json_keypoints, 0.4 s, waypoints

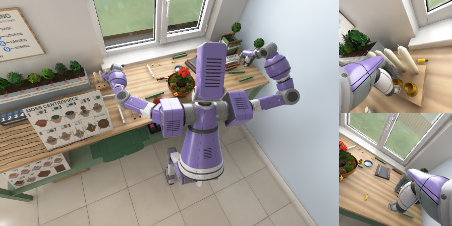R 423 -371 1156, 1 0 -100, 99 14 1, 22, tips 15 21 124, 15 73 125, 6 43 74, -10 40 66. L 615 564 847, 0 0 -100, -51 -86 0, 17, tips 15 -31 124, 24 -62 126, 6 -65 125, -10 -41 59. Base. Camera -399 343 1947, 51 -16 -84, -16 -98 9
{"right": {"points": [422.0, -370.9, 1276.2, 402.0, -374.3, 1156.0, 443.8, -368.2, 1156.3], "thumb": [15.0, 20.8, 124.3], "index": [14.9, 72.7, 125.2], "middle": [6.1, 43.4, 73.9], "ring": [-9.7, 40.0, 65.6]}, "left": {"points": [615.1, 564.1, 966.8, 605.8, 548.1, 846.8, 624.6, 580.1, 846.8], "thumb": [15.1, -31.2, 124.4], "index": [24.0, -62.1, 125.6], "middle": [6.3, -64.6, 125.1], "ring": [-9.8, -40.8, 58.8]}, "base": [0.0, 0.0, 0.000]}

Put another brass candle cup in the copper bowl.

{"right": {"points": [422.0, -371.0, 1276.2, 402.2, -374.3, 1156.0, 443.6, -368.3, 1156.3], "thumb": [15.5, 21.2, 124.3], "index": [14.6, 72.4, 125.1], "middle": [6.0, 43.5, 74.1], "ring": [-9.7, 40.4, 64.9]}, "left": {"points": [614.0, 561.5, 1025.4, 608.5, 551.7, 905.4, 620.0, 571.2, 905.4], "thumb": [16.1, -42.7, 121.1], "index": [22.8, -56.1, 123.9], "middle": [6.2, -59.1, 123.2], "ring": [-9.9, -42.4, 55.8]}, "base": [0.2, 0.0, 0.000]}
